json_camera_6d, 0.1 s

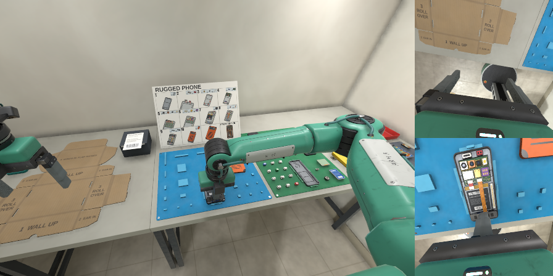R 29 207 588, 0 78 63, 98 -13 15, 0. L -390 110 371, 0 78 62, 98 -12 15, 110. Base. Camera 554, 0 -78 -62
{"right": {"position": [0.029, 0.207, 0.588], "rotation": [-0.202, -0.616, 0.761, 0.979, -0.131, 0.154], "gripper": 0.000}, "left": {"position": [-0.390, 0.110, 0.371], "rotation": [-0.194, -0.611, 0.767, 0.981, -0.121, 0.152], "gripper": 0.110}, "base": [0.000, 0.000, 0.000]}

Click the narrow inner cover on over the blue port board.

{"right": {"position": [0.030, 0.209, 0.590], "rotation": [-0.202, -0.616, 0.761, 0.979, -0.131, 0.154], "gripper": 0.000}, "left": {"position": [-0.390, 0.109, 0.371], "rotation": [-0.194, -0.612, 0.767, 0.981, -0.120, 0.153], "gripper": 0.110}, "base": [0.000, 0.000, 0.000]}
